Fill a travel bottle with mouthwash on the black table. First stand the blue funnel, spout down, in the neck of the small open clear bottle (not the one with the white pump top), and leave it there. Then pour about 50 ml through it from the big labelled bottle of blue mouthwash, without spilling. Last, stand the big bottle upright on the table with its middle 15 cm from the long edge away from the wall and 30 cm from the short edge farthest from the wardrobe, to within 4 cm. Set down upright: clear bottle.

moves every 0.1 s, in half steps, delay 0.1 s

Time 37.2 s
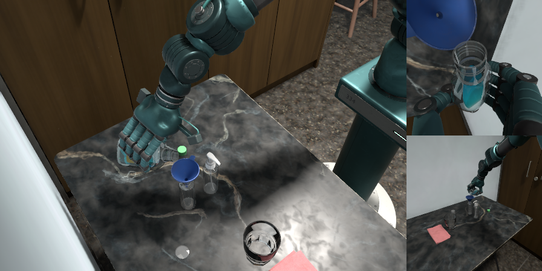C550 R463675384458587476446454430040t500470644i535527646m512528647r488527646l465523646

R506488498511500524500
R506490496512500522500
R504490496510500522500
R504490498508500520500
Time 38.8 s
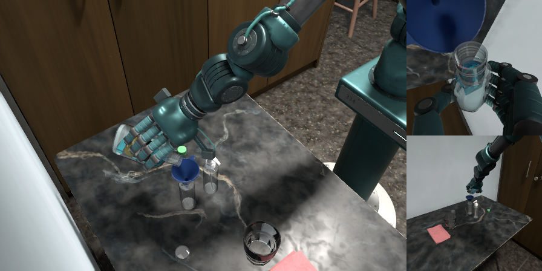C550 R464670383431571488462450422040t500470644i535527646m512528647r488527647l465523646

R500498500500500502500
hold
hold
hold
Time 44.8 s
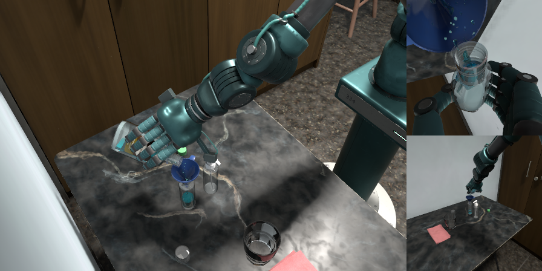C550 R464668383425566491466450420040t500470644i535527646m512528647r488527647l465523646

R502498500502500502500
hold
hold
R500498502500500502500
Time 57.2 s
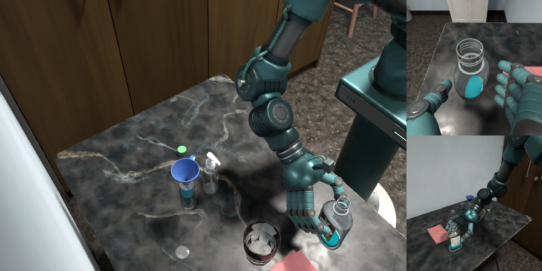C550 R563692355551559437422501437075t500452644i535546646m512546647r488546647l465545646

R469446535
R473432533
R473420531
R473416529
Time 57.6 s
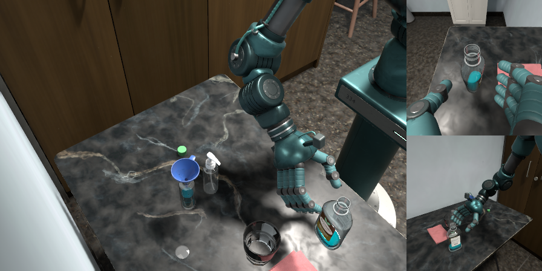C550 R558680362551559437422501437076t500452644i535546646m512546647r488546647l465545646

R477428526
R486446520
R492468510
hold
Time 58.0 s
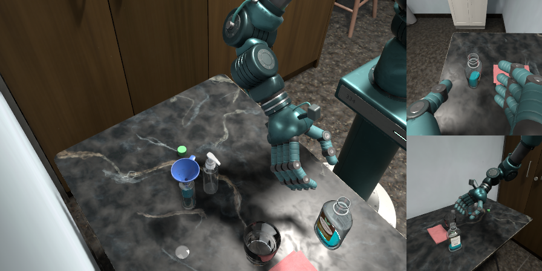C550 R554667367551559437422501437076t500452644i535546646m512546647r488546647l465545646

hold
hold
hold
hold
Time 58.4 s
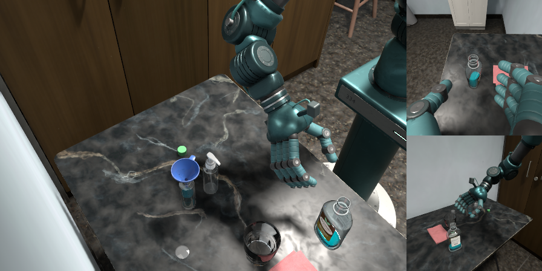C550 R553666367552559437422501437076t500452644i535546646m512546647r488546647l465545646

hold
hold
hold
hold
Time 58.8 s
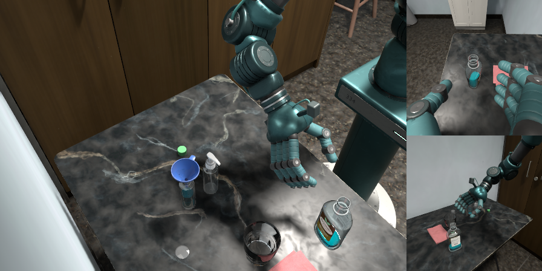C550 R553666367552559437422501437076t500452644i535546646m512546647r488546647l465545646

hold
hold
hold
hold
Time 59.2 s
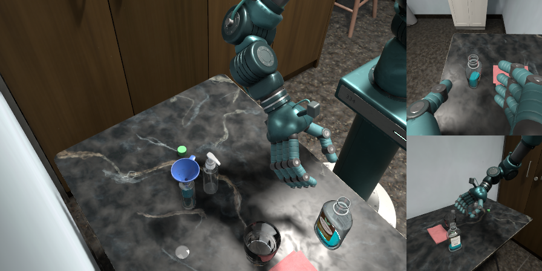C550 R553666367552559437422501437076t500452644i535546646m512546647r488546647l465545646

hold
hold
hold
hold
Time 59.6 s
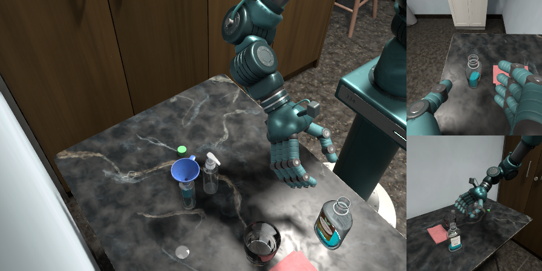C550 R553666367552559437422501437076t500452644i535546646m512546647r488546647l465545646

done
